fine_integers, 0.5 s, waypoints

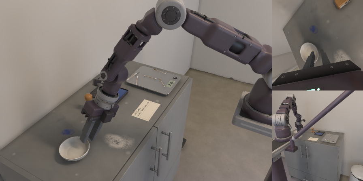R 595 250 42, 28 35 -90, -23 -88 -41, 26. Camera 158 693 672, 40 -71 -59, -87 -49 0
59547,24989,4195,-26973,3967,-3279,2559

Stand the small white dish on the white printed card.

60101,25590,2566,-26967,3963,-3284,2559
